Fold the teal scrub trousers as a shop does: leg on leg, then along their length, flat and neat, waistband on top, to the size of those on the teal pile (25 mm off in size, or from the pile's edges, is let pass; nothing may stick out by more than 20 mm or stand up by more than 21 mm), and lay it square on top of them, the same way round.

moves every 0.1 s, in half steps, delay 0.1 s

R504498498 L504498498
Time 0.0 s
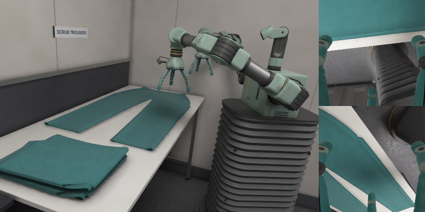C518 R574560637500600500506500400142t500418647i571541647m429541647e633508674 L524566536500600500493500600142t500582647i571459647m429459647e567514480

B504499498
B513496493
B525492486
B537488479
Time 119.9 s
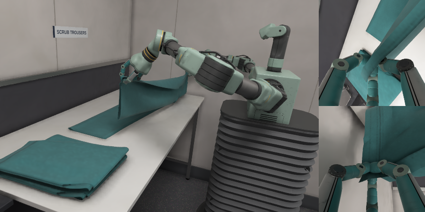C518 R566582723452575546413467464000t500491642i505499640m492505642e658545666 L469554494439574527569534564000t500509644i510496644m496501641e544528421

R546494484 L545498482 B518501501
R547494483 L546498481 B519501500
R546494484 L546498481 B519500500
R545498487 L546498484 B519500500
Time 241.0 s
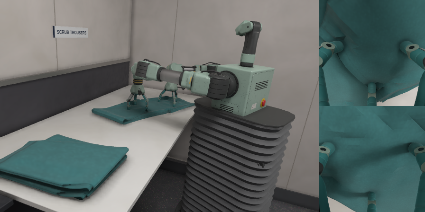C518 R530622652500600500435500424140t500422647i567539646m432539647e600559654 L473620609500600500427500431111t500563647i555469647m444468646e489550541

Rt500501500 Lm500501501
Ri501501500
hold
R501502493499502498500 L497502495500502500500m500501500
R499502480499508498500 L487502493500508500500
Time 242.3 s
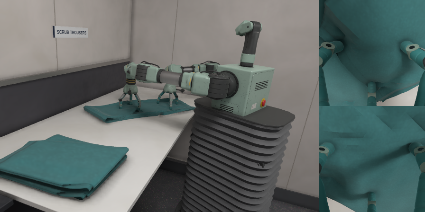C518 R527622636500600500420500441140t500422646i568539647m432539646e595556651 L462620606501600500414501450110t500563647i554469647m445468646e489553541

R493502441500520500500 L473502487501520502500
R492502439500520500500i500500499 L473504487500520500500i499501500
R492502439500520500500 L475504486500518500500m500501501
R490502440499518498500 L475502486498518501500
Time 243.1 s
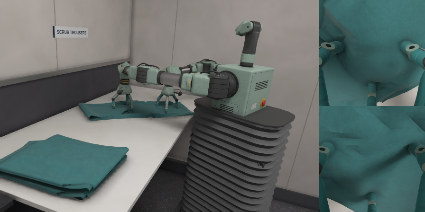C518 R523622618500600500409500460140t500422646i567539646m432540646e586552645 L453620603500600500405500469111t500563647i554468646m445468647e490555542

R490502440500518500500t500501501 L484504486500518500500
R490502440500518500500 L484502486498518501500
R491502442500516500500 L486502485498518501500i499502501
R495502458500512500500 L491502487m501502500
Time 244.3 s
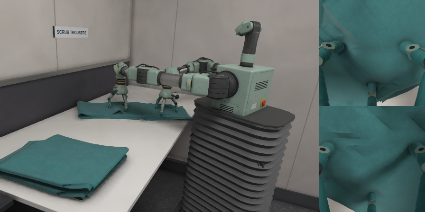C518 R520622601500600500403500477140t500422647i567539646m432539647e577549636 L448620600501600500401501488110t500562646i554468647m445469646e490556543

R495502440500518500500i501500500m503499501 L494502483499518503500
R495502440500516500500 L496502482499516503500t500501501e496498496
R495502442499516498500 L498502483498518501500
R495502442497516499500 L500502482500516500500t500501501m502501501
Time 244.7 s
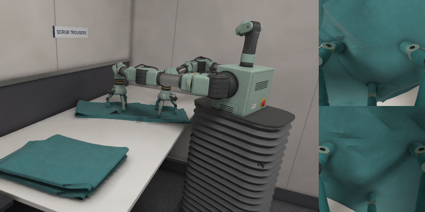C518 R518622591500600501401500488140t500423646i567539647m432539647e572547631 L447620598500600500400500498110t500563646i554468646m445469646e489556540

R496502444498518501500 L503502483500516500500i500502501
R496502444500516500500t500500501 L504502482500516500500
R499502445500516500500 L506502481500516500500
R500502446499516498500i501499500 L506504481500516500500i500501500m502500500
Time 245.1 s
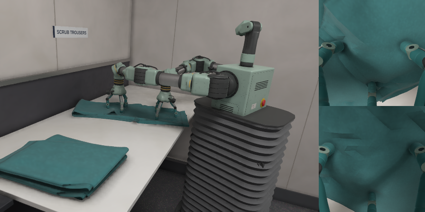C518 R517622582500600500400500497140t500422647i567539647m432539647e568545625 L447620595500600500400500508110t500563647i554469647m445469647e487555536

R501502448500516500500m503498501 L507504483500514500500
R499502449500514500500 L510504484500514500500
R500502451500514500500 L511502481498514501500i501500500
R500502451498514501500t500500499 L512502483498514501500
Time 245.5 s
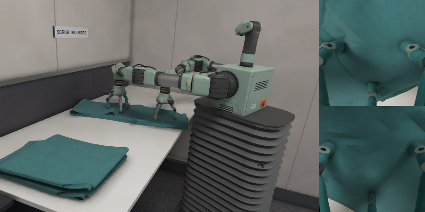C518 R516622573500600501400500506140t500422647i568539647m433539647e565544619 L447620593500600501401500516110t500564647i554469647m446469647e485555532

R503502452500514500500 L512502483500514500500t500499500
R504502453500512500500 L513502485500514500500t500498499m501499500
R504502455500512500500m502498501 L514504484500512500500
R504502458498512501500 L514502484500512500500
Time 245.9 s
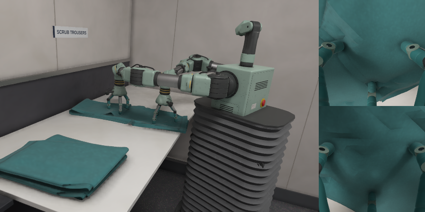C518 R516622565500600501401500514140t500422646i568539647m433539647e562543613 L449620590500600500403500524110t500564646i554469647m446469647e483555528

R504502460500512500500 L514502484500512500500m500499500
R504502462499510498500t500501501 L513502487500512500500i501499500
R504502473499508498500m502499501 L511504490t500499501
hold
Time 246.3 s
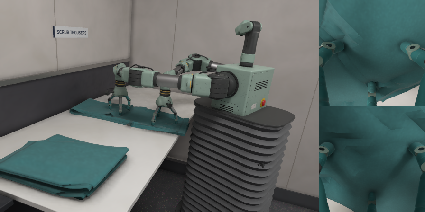C518 R516622559500600500402500520140t500422646i568539647m433539647e560542608 L451620588500600500405500531110t500563646i555469647m446469646e482555524

hold
R504502498 L504502498m500499501
hold
Rm502498501 Lt500498500
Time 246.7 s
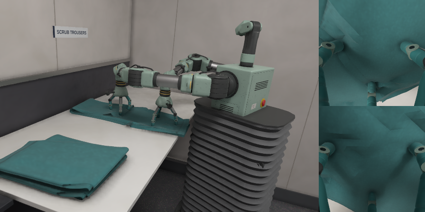C518 R516622558500600500402500522140t500422647i568539647m432540647e560542608 L451620588500600500405500531110t500563647i555469647m446469647e482555524

Lm499499500
R504502500 L508504503
R507502501500502500500m502498501 L513504507500504500500i500499500
R511502504500504500500 L518504513
R512502505500506500500 L520502517500506500500
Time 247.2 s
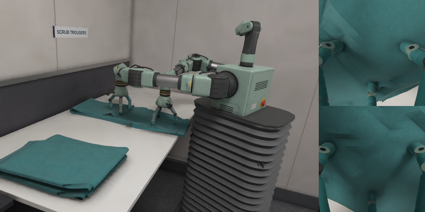C518 R516622558500600500402500522140t500423647i568539647m433539647e560541608 L452620588500600501405500533110t500563647i556468646m446469647e482555525

R512502505500506500500m502497500 L521502519498506501500i498499500
R512502505500506500500m501497500 L518502518
Rt500499499i499500500 L513502513500504500500i497500500
R506502504
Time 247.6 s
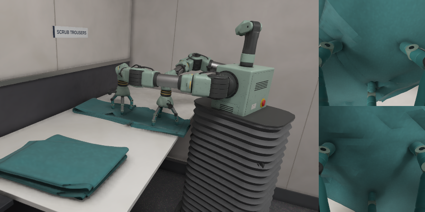C518 R518622558500600500403500525140t500423647i569539646m434538647e561541609 L454620591500600500406500535110t500562647i556467646m447468647e483555527

Li497501500m497499499
Ri498500501
Rm500499501 Lt500500501m497500499
Ri498499501 Li497502501m497500500
Rt500500501 Lt500501500
R504500503i497499501
R504492503m500499500 L504492500
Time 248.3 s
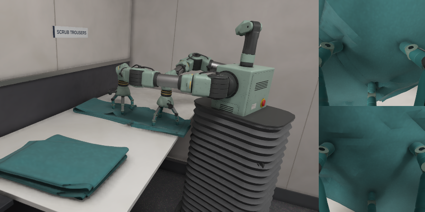C518 R518622558500600500403500525140t500422646i568539646m433538647e561541609 L454620591500600500407500536110t500562647i555468646m445468646e483555527

R504482503 L504482500m498500500
R504468503 L504468500
R503458501i499500500m499501500 L504458500
R504456498i501500500 L504454500i501500500m501500500
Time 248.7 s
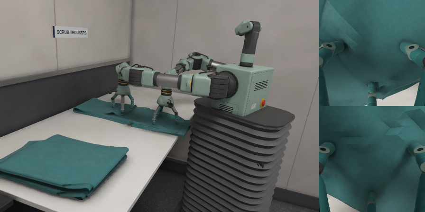C518 R518619559500600500403500525138t500422647i566539647m433537647e562538610 L454618592500600500407500536110t500563647i553469647m444468646e483553527

R504460498t500502500i500499500m501500500 L504458498i501500500
R505468502504496504500t500506501i494496502m508496502 L505466497506492499500t500496500i495503500m506503501
R505474506508490507500t500503500i498499500m502499500 L506472499513484498500t500497500i499501500m503502500
R507476510512486510500t500505501i493496502m507497502 L513476498516476496500t500493500i492505500m510505501e490488471
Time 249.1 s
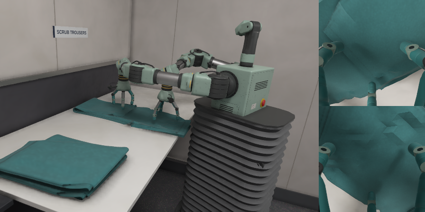C518 R518612559499600501403499524132t500425647i564537648m436536648e562533609 L454611592501600502406500534105t500561647i551470647m447469647e482550524

R509478513514484511500t500515502i481489503m519489503 L517478498518474496500t500499500i501500500m502501500
R514478520514484511500t500502499i499500499m501500499 L521480498518474496500t500498500i495503500m505503500
R516478528514484511500t500499498i503502497m498502497 L526480498519476497500t500492500i489506499m511506499
R519480533513486512500t500495499i506504498m494503498 L530480498519476497500t500501500i499500500m501501500
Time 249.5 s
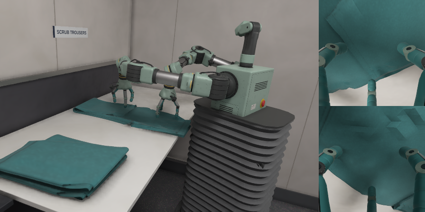C518 R519609562492599509401491515113t500433648i555532649m445532649e564528610 L457608592502599513402499519096t500558647i548473647m452473647e480548517

R519482538513486512500t500510501i488493500m513493500e517486530 L535480498518476496500t500500499i503498500m497498500
R521482541513484512500t500503500i499499500m501499500e519488533 L538482499518476496500t500503500
R521482546514484511500t500513500i486492500m514492500e522488536 L542482499518476496500t500499500i502499500m498499500
R525482550514484511500t500499498i504502498m496502498 L545484500518476496500
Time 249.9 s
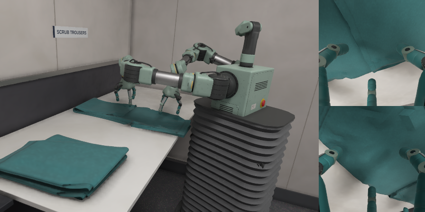C518 R522606568484598515402483505108t500436648i553531648m447531648e568525616 L462605592501597524400500504095t500556646i548473647m452472647e479547508

R527484554514486511500t500505500i493496500m507496500 L547484499518474496500
R528482555514486511500t500497499i505503499m495503499 L548484498518474496500t500494500i493504500m507504500
R527484558514484511500t500503500i494496499m506497499 L551484499518476496500t500497500i498501500m502501500
R528484560514484511500t500500499i502501499m497501499 L553484498518476496500t500494499i493504499m507504499
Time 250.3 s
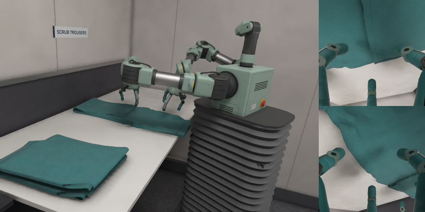C518 R525603578476595522403477494102t500439647i550529648m450529648e573521622 L470603592499594534401503489088t500553647i545474647m455474647e478547501

R530486563513484512500t500503500i500500499m500500499 L555486499518476496500t500491499i490506498m511506498
R530486563513486512500 L556486501518476496500t500499500i501500500m500500499
R530486565513486512500t500504500i499499500m502499500e546502555 L556488501518476496500t500501500i502499500m498498500
R530488565514486511500t500506500i492496500m508496500e546506555 L556488501518476496500t500503501m495497501
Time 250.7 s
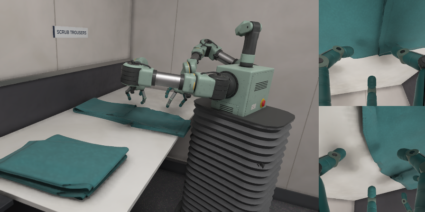C518 R530601589467591526406471483100t500442647i550529647m450529646e581519631 L479601592495590544403507475077t500548646i540477646m461477646e478547496

R530488565514484511500t500502500i497498500m503498500e548512556 L557488498518476496500t500499500i500499500m499499500
R530488565514484511500t500504500i493496500m507496500 L557488498516476496500t500499500
R530488563514484511500t500514499i482490498m518489498 L558488500516476496500i499500500
R530488563514486511500t500502500i499500500m501499500 L556490501519474497500t500495500i494504500m506504500
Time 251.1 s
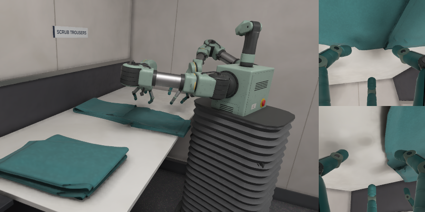C518 R534599601459586530410467471087t500447647i544525647m456525647e590520641 L488599592490585552408513462081t500548646i542476646m458476646e478547493

R529490562514486511500t500501500i501500500m499500500 L555490502519474497500t500497500i498502500m502502500
R529490562514486511500t500497500i507504500m493504500 L554490500518476496500t500493499i492505499m509505499
R527490558513484512500t500502500i501500500m499501500 L552490501518476496500t500500501i499500500m500500501
R526490556513484512500 L549492500518476496500t500500501
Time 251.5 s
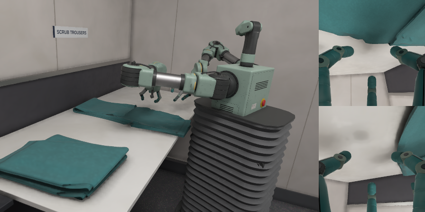C518 R539597612451580533415464461080t500451646i542524646m459524646e601523649 L497597593484579559415519450069t500543646i536479646m464479646e478548495

R527492554513484512500t500504500i497498500m503499500 L547492501518474496500t500500501i501499501m499499501
R525492550514486511500t500504500i495497500m505497500 L545492500516474496500
R522492545514486511500t500512498i485491497m515491497 L542492499516476496500
R520492539515486513500t500502500i497499500m503498500 L538494501519476497500t500495499i494504499m506504499
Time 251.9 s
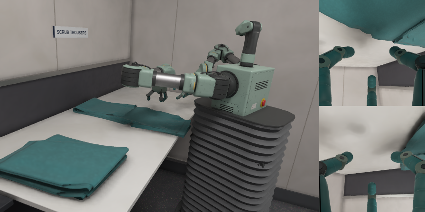C518 R543596621442574534422462450072t500455647i538522646m462522646e613528657 L504596593476573563424527440070t500543647i537478647m463478647e478549500

R518492536513484513500t500512498i487493497m513492497 L533494499519476497500t500497500i498502500m503502500
R516494532513484512500t500499501i503502502m497502502 L531492500519474497500t500493498i492505498m508505498
R513494527512486510500i503502501m497502501 L527492500518476496500t500499500i501500500m499500500
R511496517510490506500 L518494500512482496500t500501500
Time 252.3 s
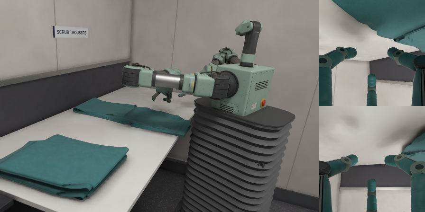C518 R545595627434567534430461440055t500463646i530517646m470517646e624533661 L510595593467567567434535433058t500538646i532482646m468482646e478551507

R505496506 Li503498501m497498501
hold
R501496497501500502500
hold
